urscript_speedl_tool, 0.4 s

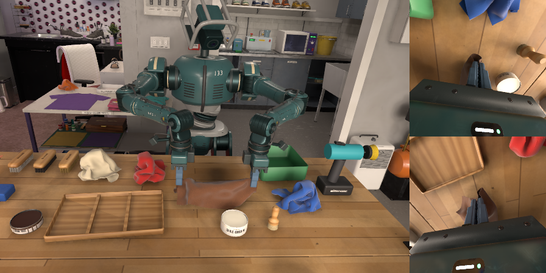R -54 522 766, -1 100 0, -3 0 100, 3. L 191 526 779, 0 100 1, 3 1 -100, 3. Base. Camera 604, 2 43 90, 100 -6 0

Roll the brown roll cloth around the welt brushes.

speedl(in_tool([0.001, 0.003, -0.032, 0.00, 0.00, 0.00]), a=5) # right
rq_move(255) # right
speedl(in_tool([0.002, 0.000, -0.032, 0.00, 0.00, 0.00]), a=5) # left
rq_move(255) # left
set_base([0.000, 0.000, 0.000])
